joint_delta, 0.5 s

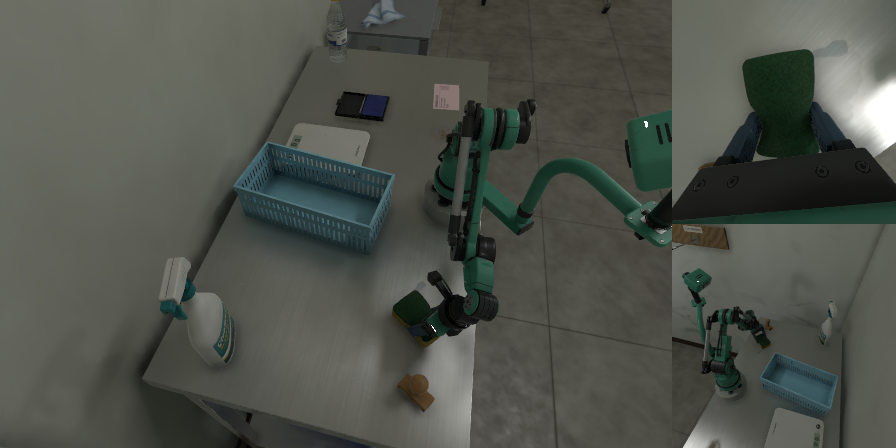R joints -51 44 143 -22 102 -50, 252 210 23, 15 -39 -91, -98 -17 -9, 50. Camera 534 414 763, -28 -54 -80, -86 51 -5

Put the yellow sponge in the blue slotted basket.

R470422599506509531499
